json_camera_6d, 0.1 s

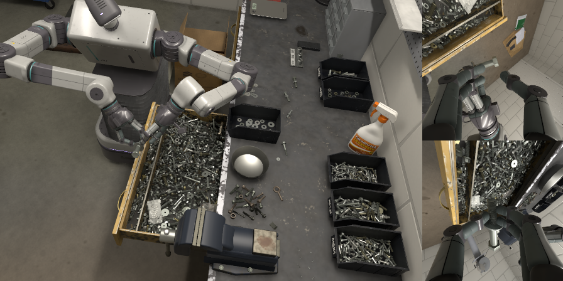R -273 10 1281, 50 78 38, 86 -46 -21, 9, tips 0 -14 145, 12 13 146, -12 13 146. L -224 -3 1198, -65 68 34, -29 19 -94, 26, tips 0 22 145, 12 -21 146, -12 -21 147. Camera 1297, 8 -59 -81
{"right": {"position": [-0.273, 0.010, 1.281], "rotation": [-0.007, -0.432, 0.902, 0.865, -0.456, -0.211], "gripper": 0.009, "thumb": [0.000, -0.014, 0.145], "index": [0.012, 0.013, 0.146], "middle": [-0.012, 0.013, 0.146]}, "left": {"position": [-0.224, -0.003, 1.198], "rotation": [0.703, 0.707, -0.074, -0.294, 0.195, -0.936], "gripper": 0.026, "thumb": [0.000, 0.022, 0.145], "index": [0.012, -0.021, 0.146], "middle": [-0.012, -0.021, 0.147]}}

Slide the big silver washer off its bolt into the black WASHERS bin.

{"right": {"position": [-0.270, 0.005, 1.278], "rotation": [-0.091, -0.542, 0.836, 0.841, -0.490, -0.227], "gripper": 0.000, "thumb": [0.000, 0.014, 0.129], "index": [0.012, -0.008, 0.135], "middle": [-0.012, -0.009, 0.135]}, "left": {"position": [-0.221, 0.001, 1.202], "rotation": [0.659, 0.722, -0.213, -0.431, 0.130, -0.893], "gripper": 0.026, "thumb": [0.000, 0.022, 0.145], "index": [0.012, -0.021, 0.147], "middle": [-0.012, -0.021, 0.147]}}
